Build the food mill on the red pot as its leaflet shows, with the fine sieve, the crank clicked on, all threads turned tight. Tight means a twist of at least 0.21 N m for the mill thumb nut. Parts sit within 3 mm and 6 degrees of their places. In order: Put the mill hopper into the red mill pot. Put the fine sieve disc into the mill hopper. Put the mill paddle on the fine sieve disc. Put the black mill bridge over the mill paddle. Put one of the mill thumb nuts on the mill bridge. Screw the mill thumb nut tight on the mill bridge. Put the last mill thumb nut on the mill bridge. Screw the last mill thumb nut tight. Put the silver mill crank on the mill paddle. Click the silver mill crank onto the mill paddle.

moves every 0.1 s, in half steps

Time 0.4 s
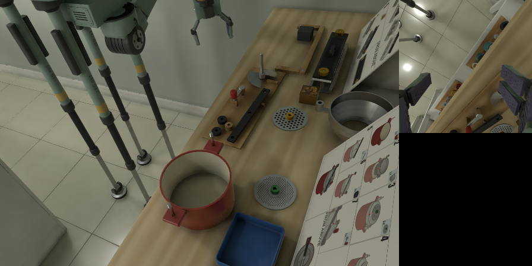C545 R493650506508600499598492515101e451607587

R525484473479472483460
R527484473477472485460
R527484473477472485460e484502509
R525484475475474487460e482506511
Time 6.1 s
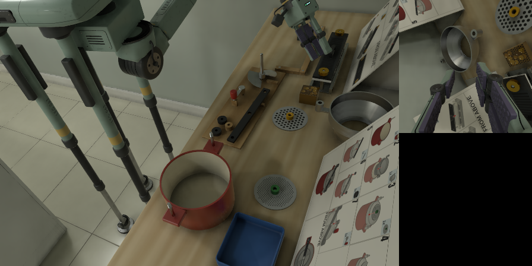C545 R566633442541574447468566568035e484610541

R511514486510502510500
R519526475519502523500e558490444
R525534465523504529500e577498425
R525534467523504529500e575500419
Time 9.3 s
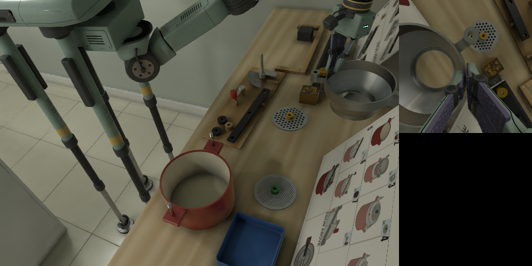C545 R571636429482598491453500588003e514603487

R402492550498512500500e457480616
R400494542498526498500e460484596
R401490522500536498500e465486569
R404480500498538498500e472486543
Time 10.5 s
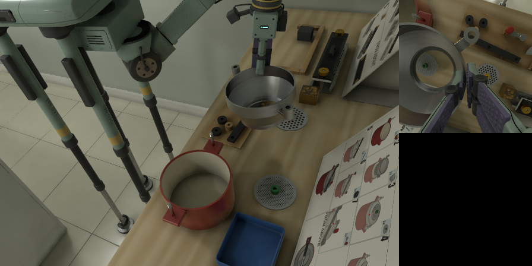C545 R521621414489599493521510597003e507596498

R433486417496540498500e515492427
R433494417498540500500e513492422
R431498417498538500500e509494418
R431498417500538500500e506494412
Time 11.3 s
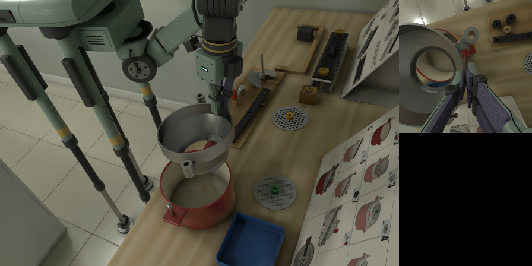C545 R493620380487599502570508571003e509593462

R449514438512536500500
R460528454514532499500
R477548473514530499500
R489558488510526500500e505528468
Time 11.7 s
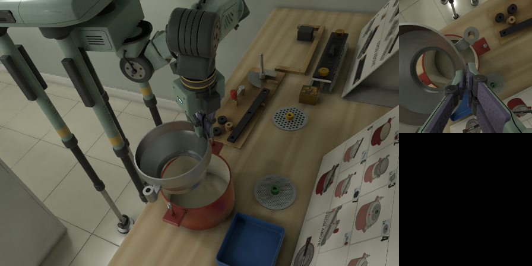C545 R485625369490598515585500553003e505596444

R496542496504516502500e507518486
R498516498
hold
hold
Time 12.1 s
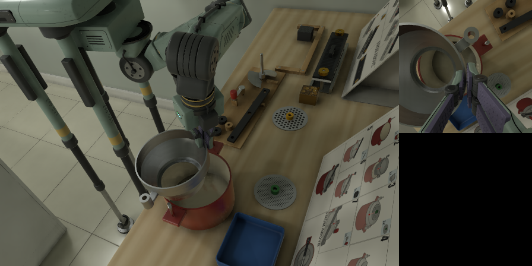C545 R484631369491598518588500547003e506598442

R529518515498500506500
R555536528496500510500
R553540526496500512500
R527530513
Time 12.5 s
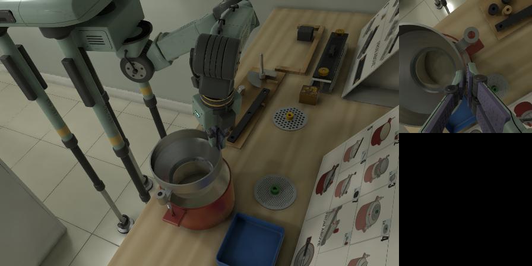C545 R492637373486598516588505547003e511604449

R506522502
R500520500e504504506
R502524500
R500530500
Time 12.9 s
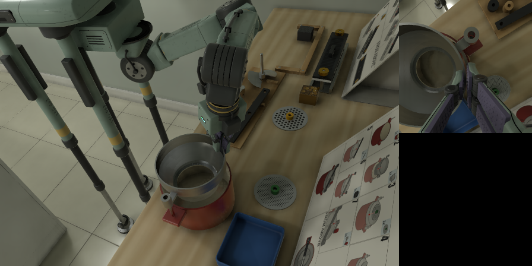C545 R493642373486598516588505546003e513605450

R500540500
R500548500
R500542500
R498528500500500502524
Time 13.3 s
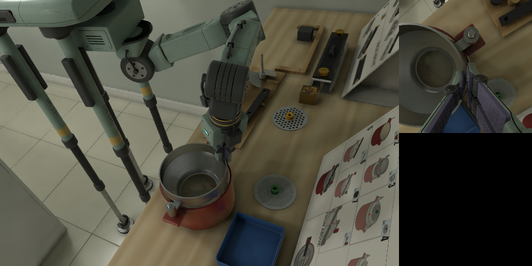C545 R493651373486598516588505546003e515610451

R498512500
R500504500
hold
hold
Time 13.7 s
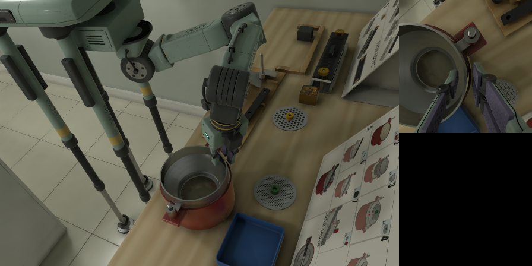C545 R493653373486598516588506546027e515611451

hold
hold
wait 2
R502454502e490472502
R506414504498502498500e482454503
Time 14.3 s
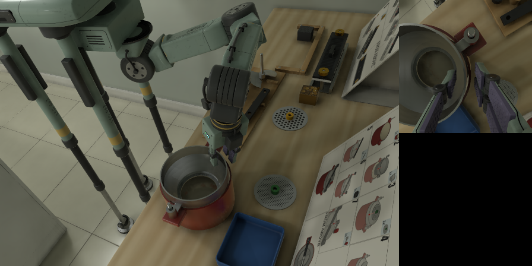C545 R493650373485598516588506546030e515610451

R514408507490512490500e482452511
R526434509485524483500e491466524
R539454516483530479500
R549468522483530477510
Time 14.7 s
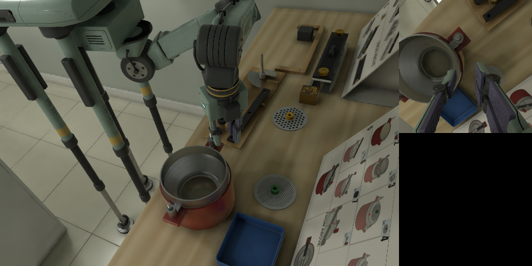C545 R498635375496600508594501534030e512602455

R561480527485530475500
R569490529487530475500
R577496533487530475500
R577500535487528475500e509510570
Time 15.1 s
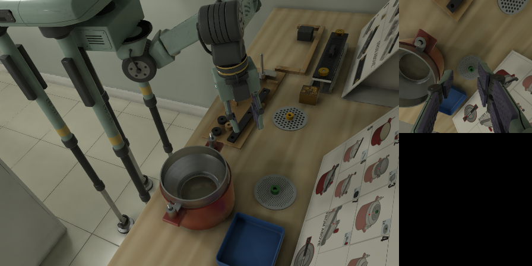C545 R511632381514599497598487514040e515603467

R579500535489528474500e505510572
R579500533491528472500
R579498533493528472500
R577500535493528472500
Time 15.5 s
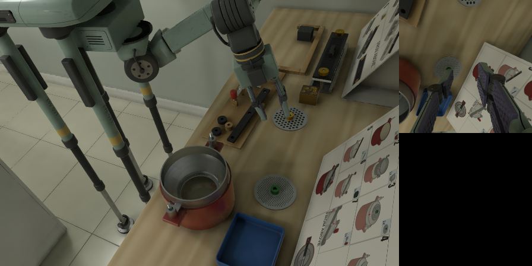C545 R528632388531594486595468495040e516606481

R577500535493528472500
R579498535495526470500e497524570
R577498533497524468500e493520566
R579500535497524466500e491526568
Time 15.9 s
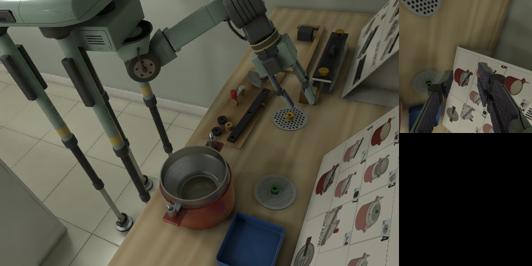C545 R543632395546585475584449480040e515611495

R577500535497524468500e491534564
R573500533499522470500e490532560
R547498522501514480500e492520538
R516498507500506492500
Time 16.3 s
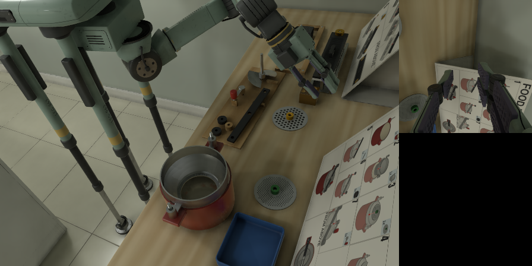C545 R557632402557575467568434469040e514617506

R500498500
hold
hold
B496496500
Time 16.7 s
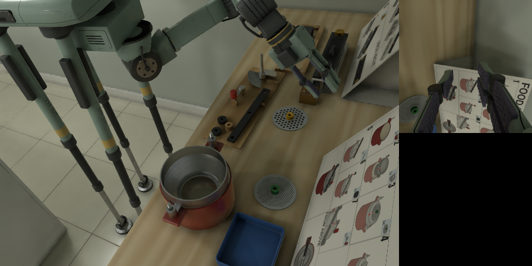C545 R557631402558575467568433468040e514618506

B490490500
B483481499
B477473499
B472467499
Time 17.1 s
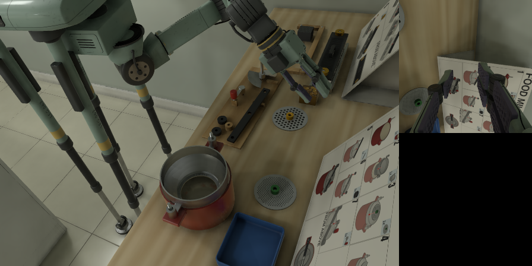C545 R549631397558575466568434468040e506618501

B467462499
B465460499
B464459499
B464460499
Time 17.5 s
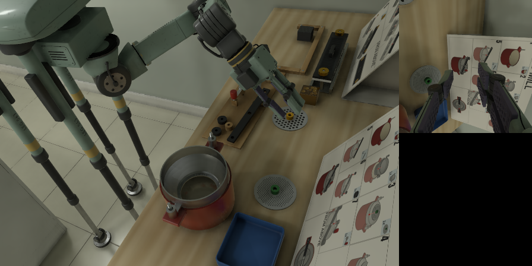C545 R531631385558575466568434468040e488617490

B467462499
B470466499
B475471500
B481479500
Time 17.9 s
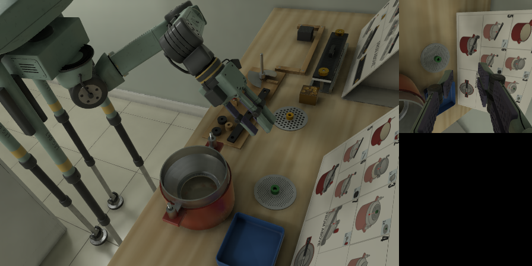C545 R514631375558575467567433468040e472617480

B488486500
hold
hold
hold
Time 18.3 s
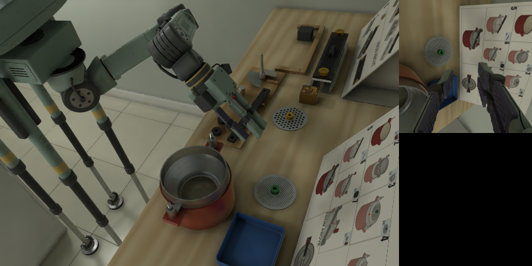C545 R510631373558575466567434468040e468617478

hold
hold
hold
hold
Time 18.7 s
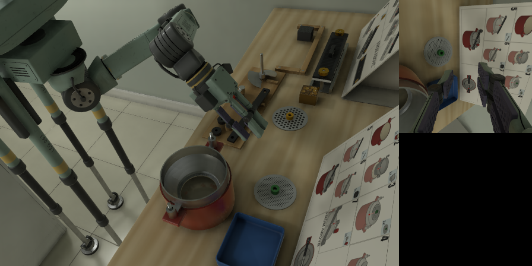C545 R511632373557575466567434468040e468617478

R510528492510498510500
R521558485521498523500
R527574481527498529500
R527574481527498529500
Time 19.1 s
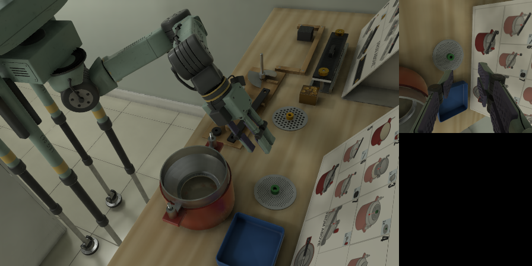C545 R515643370545586478577450461040e471618470

R525572483527496527500e517500427
R525572481527496527500
R525570483527496527500
R525570483527498529500
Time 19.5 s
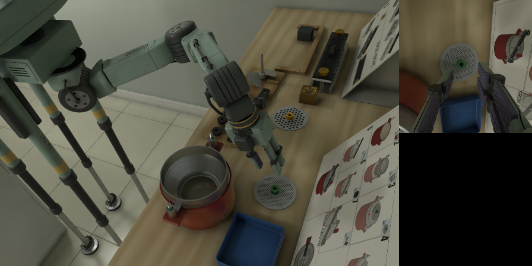C545 R520657367527596497586474456040e474620454

R523574485527496529500
R519572487525496525500
R510568492521498519500
R504560496515500513500e500522452
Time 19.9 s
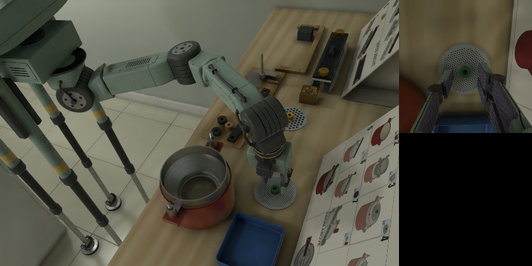C545 R523672364510599513589497455040e475625436

R502544498508500506500e499512480
R500526500502500502460
R500512502
R500506500
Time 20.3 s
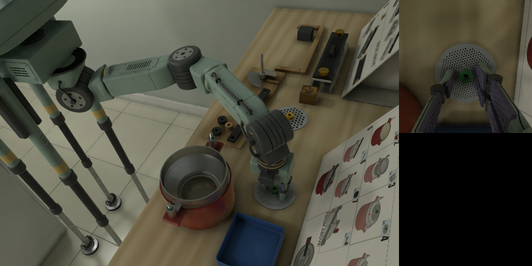C545 R523677364507599515589500455031e475628433

hold
R500500500
hold
hold
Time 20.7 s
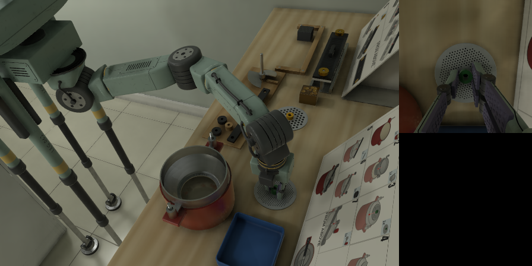C545 R523677364508599515589500455021e476628434

hold
hold
R500478500
R500454500
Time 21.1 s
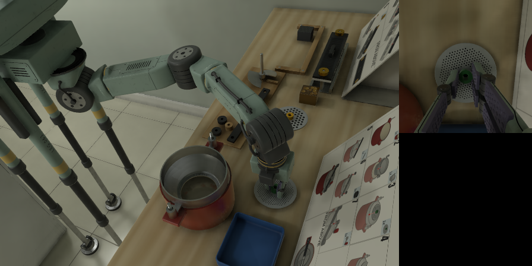C545 R523674364508599515589500455020e475627433

R500422498500510500500
R500402500500522502500
R500384498498532502500e485440487
R498382500498536502500e481438487
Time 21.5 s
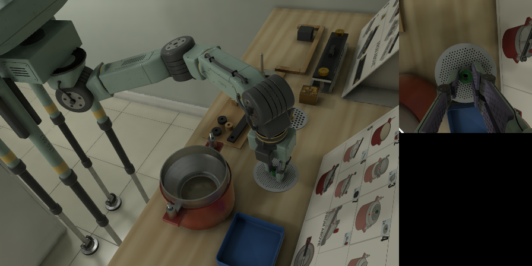C545 R523654364509599513581500441020e473619431

R492388500500538500500e478442491
R482398499500538500500e480450495
R458418498500540500500
R432442499500540502500
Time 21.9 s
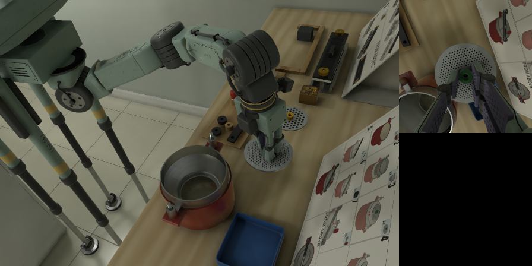C545 R517635364512599510561500421020e470608431

R410472502500538500500
R394488502500538502500e504496554
R384500501500536502500e504500548
R386502501500536502500e500496540
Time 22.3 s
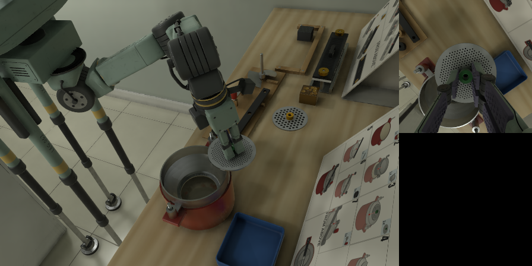C545 R496632364515599506538499408020e470606441

R388512501500538502500e492482540
R400522502502538502500e493484534
R424544501502536500500e503508524
R446560500502534500500e513530519
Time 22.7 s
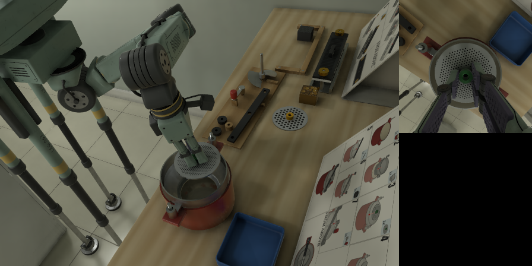C545 R478638364517598502512500401020e469604448

R472546501500522502500e511528512
R490518500
hold
hold
hold
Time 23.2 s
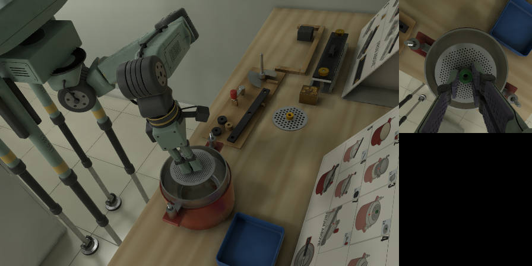C545 R475642364516599501506500400020e471608450

hold
R500546500
R498590500500500498500e514540511
R498606500e514544511
